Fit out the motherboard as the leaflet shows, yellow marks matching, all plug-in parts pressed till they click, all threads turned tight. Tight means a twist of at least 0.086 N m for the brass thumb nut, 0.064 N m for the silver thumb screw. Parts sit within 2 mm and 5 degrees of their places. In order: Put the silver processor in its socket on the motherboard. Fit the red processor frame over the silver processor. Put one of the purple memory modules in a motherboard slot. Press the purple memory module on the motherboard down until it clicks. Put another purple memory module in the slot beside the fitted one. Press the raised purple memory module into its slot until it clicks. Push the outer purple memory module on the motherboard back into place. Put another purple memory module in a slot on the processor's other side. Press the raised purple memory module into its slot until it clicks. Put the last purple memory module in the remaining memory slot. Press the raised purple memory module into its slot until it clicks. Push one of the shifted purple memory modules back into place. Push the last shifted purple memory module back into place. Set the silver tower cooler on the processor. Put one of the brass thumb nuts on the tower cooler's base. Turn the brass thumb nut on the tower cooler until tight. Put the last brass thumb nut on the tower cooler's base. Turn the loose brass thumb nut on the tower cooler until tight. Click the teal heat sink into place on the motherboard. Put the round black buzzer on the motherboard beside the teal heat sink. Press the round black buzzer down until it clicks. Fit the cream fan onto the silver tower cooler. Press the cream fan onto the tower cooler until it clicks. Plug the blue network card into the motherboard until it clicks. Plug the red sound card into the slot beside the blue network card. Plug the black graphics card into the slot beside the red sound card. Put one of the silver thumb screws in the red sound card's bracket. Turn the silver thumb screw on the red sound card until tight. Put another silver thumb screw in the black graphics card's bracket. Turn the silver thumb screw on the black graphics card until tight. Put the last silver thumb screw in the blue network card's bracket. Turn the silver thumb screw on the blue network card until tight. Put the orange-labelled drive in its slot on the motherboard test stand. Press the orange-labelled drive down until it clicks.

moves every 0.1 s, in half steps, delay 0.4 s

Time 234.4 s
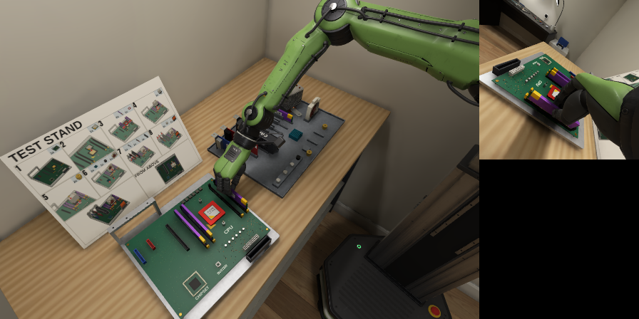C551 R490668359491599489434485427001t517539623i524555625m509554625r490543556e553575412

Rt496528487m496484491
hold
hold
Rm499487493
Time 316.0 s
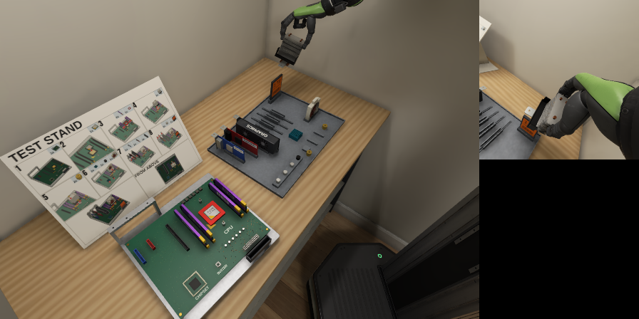C551 R544624482475597492412481544064t514505625i523585625m506585625r490543556e627537448

R538496466485468489500
R540494466485468489500
R542490466483470487500
R544488468483470487500
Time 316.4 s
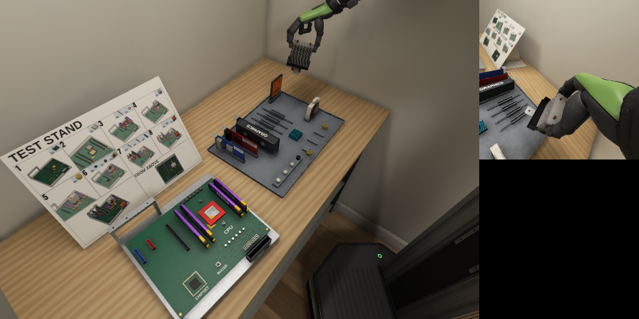C551 R551625474487597479403492523064t514505625i523585626m506585625r490543556e625533449

R546486468481470487500
R543484470483472489500
R529486481488484493500
hold
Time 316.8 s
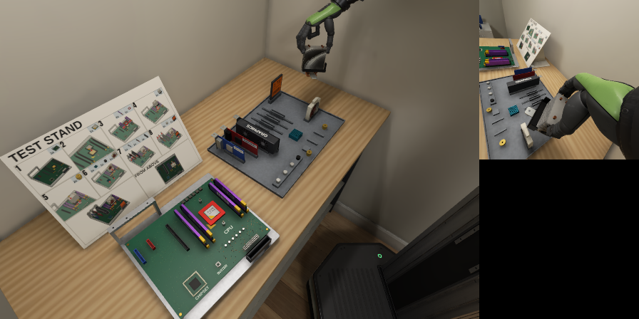C551 R559624468499595469400500504064t514505625i523585626m506585625r490543556e622530449

hold
R500500498500500498500
hold
hold
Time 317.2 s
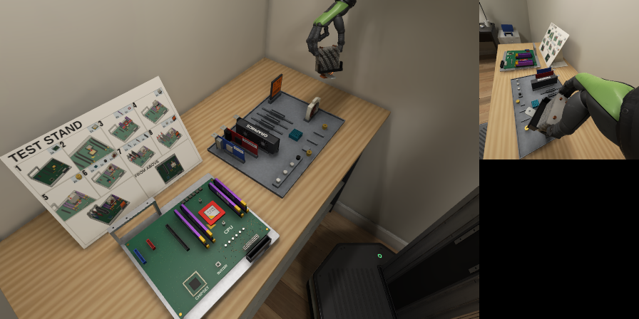C551 R568621462512590459401507485064t514505625i523585626m506585625r490543556e619528449

hold
Rt503527498 B500500505
B500500516
B501500529
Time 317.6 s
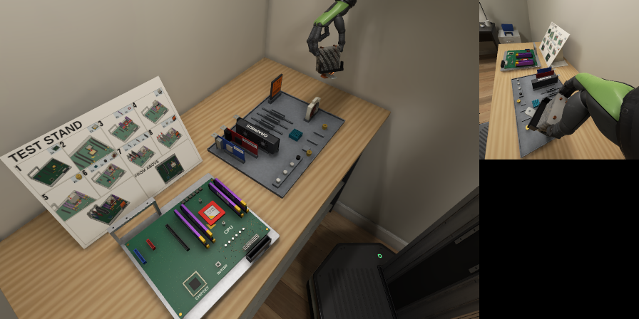C551 R568621462513590459401507485064t514505625i523585626m506585625r490543556e619527449

R496498498 B501500540
R494498496 B501500550
B501500559
R498498498500498500500 B501500566
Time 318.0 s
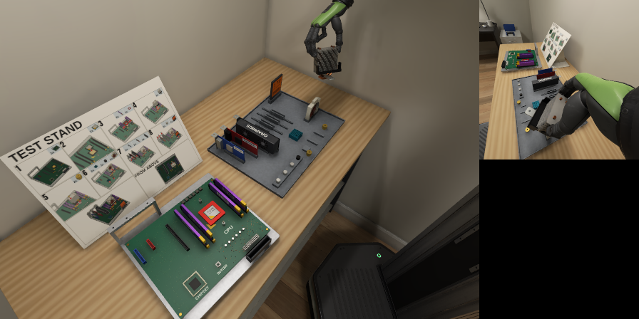C551 R564621460514590459402507482064t515505625i523585626m506585625r490543556e617527449

B501500572
R500498498 B501500577
B501500579
B501500580
